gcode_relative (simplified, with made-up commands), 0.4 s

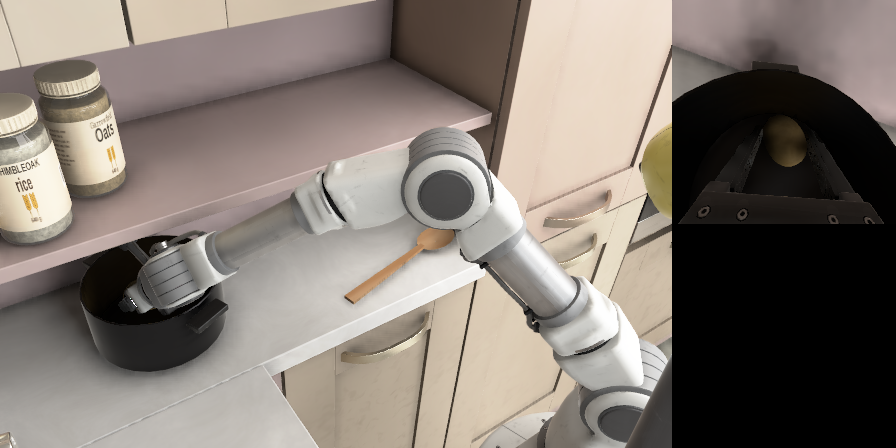R 563 426 943, 74 5 -67, 20 -97 15, 59. Camera -182 554 1597, 67 -44 -60, -54 -84 1

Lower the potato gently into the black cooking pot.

G91 G1 X-0.3 Y0.8 Z-3.8 A0.9 B0.4 C-0.1 S54.2
